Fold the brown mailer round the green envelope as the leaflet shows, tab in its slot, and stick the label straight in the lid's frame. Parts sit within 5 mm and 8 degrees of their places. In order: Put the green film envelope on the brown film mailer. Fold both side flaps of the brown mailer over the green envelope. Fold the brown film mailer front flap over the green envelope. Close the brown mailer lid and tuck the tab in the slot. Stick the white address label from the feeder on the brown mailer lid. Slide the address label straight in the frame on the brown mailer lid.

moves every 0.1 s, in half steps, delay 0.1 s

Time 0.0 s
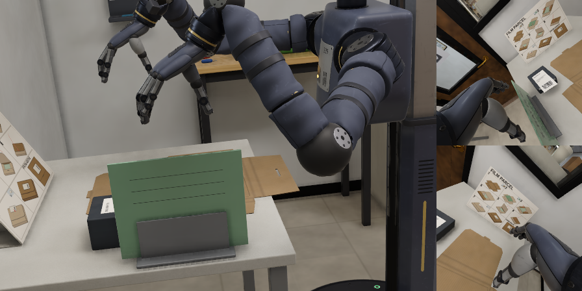C520 R437575611500600500400500492096t515488623i521606624m504606625r487607622l472604602e484569678 L475574517501600500600499508096t515512623i521394624m504394625r487393622l472396602e539588490

hold
Rm500498500
Ri498500500m500481499r500489501l500498501
Ri496500500m500456485r500458494l502476507
Ri495500500m502445462r502437467l506446496
Rm502460457r503451448l507440468
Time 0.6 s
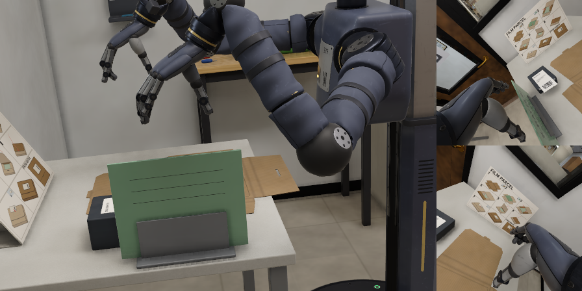C520 R437575611500600500400500492080t515488623i517606624m504560608r488561613l474575609e484569678 L475574517500600500600500508096t515512623i521394624m504394625r487393622l472396602e539588490

Ri498500500m502484470l505463455
Rm501496488l501490466
Rm500499494l500500486
Rm500500495r500500495l500501494
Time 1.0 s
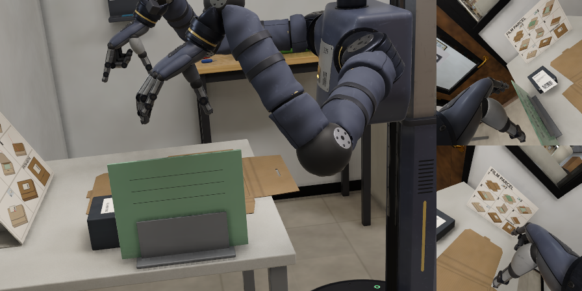C520 R437575611500600500400500492072t515488623i515605624m506543578r490540571l478538563e484569678 L475574517500600500600500508096t515512623i521394624m504394625r487393622l472396602e539588490

R500494500 L500494500
R500482500e500482500 L500482500e500482500
R500468500e500466500 L500468500e502466500
R502454500e500456500 L502454500e500456500
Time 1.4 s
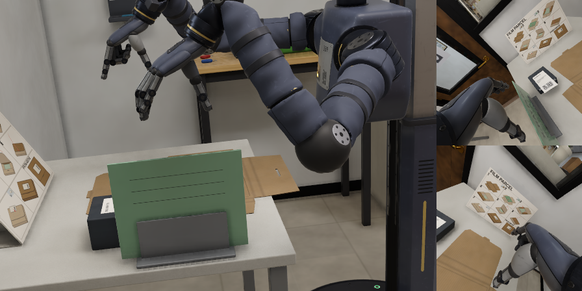C520 R436572611500600500400500492072t515488623i515606624m506544574r490540566l479539560e484567678 L474571517501600500600499508096t515512623i521394624m504394625r487393622l472396602e538587491

R502448502e500452498 L502446502e494452502
R500450500e500454498 L500450502e496454502
R500454500e500456500 L500456500e500456500
R500458500e500458500 L500458500e500458500
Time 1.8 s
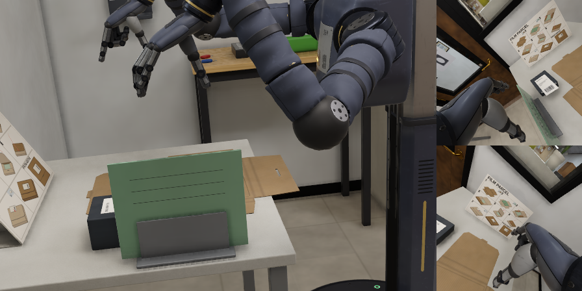C520 R437561611500600500400500492072t515488623i515606624m506544574r490540566l479539560e484557678 L475560517500600500600500508096t515512623i521394624m504394625r487393622l472396602e538576491

R500460500e500460502 L502458500e500458500
R500464500e500462502 L502464500e504462498
R500476502e500472504 L500476500e508472497
hold
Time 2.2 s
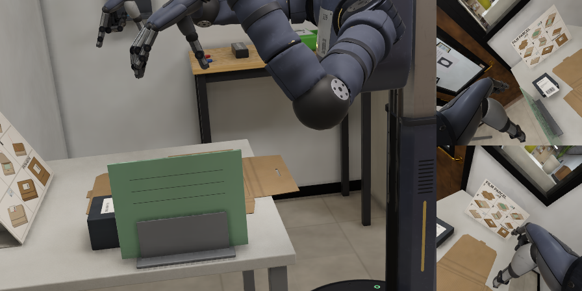C520 R437552611500600500400500492072t515488623i515606624m506544574r490540566l479539560e484546678 L475551517501600500600499508096t515512623i521394624m504394625r487393622l472396602e539566490

R500500500
hold
hold
hold
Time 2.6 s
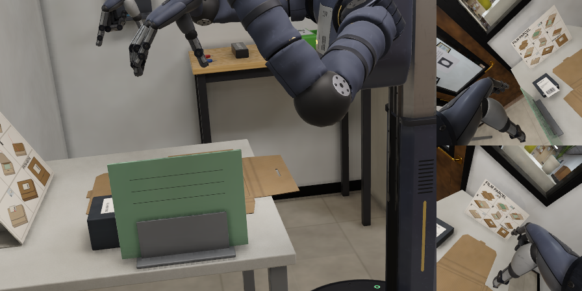C520 R436553611500600500400500492072t515488623i515606624m506544574r490540566l479539560e484546678 L474552517501600500600499508096t515512623i521394624m504394625r487393622l472396602e539566490

B500500502
B500500513
L500500500 B500500531
R502500494 L502500496 B500500548
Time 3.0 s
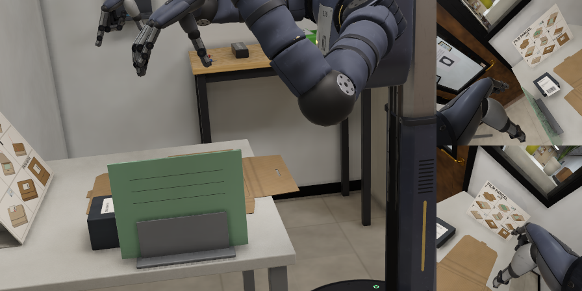C520 R437553605500600500401500488072t515488623i515606624m506544574r490540566l479539560e482546674 L479551513501600500599499513096t515512623i521394624m504394625r487393622l472396602e544565488

L505500492 B500500557
B500500559
R500498500 L502500500 B500500552
B500500540
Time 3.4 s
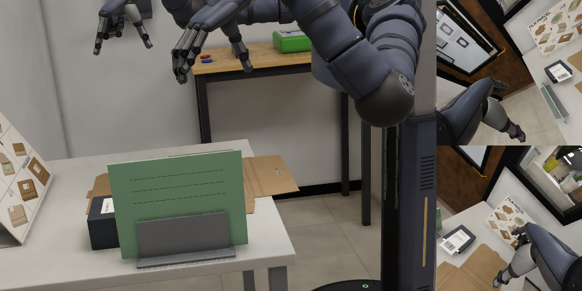C520 R442553578500600500404500471072t515488623i515606624m506544574r490540566l479539560e474546654 L500552494500600500596500529096t515512623i521394624m504394625r487393622l472396602e568566483

R498500506 B500500522
R498500506
R498500506 L496498504
hold
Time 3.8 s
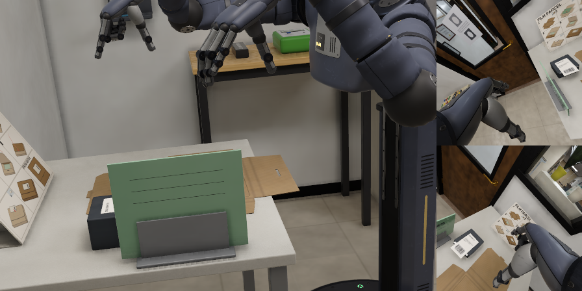C520 R444552573500600500406500467072t515488623i515606624m506544574r490540566l479539560e473546650 L505552491500600500594500533096t515512623i521394624m504394625r487393622l472396602e573566482

hold
hold
hold
L500500502
